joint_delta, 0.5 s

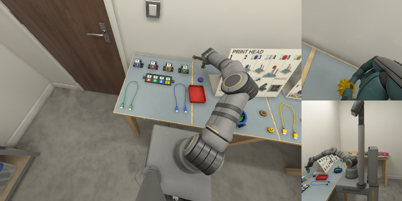R joints 27 63 39 65 -81 39 69, 685 -97 54, 5 -3 -100, 87 -48 6, 4, tips 15 27 90, 15 49 91, 5 37 53. Torso joints 596. Base. Camera 3 171 687, 46 9 -89, 19 -98 0

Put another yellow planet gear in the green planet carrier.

R642217511913437413699496t501506498i501494498 B500500500
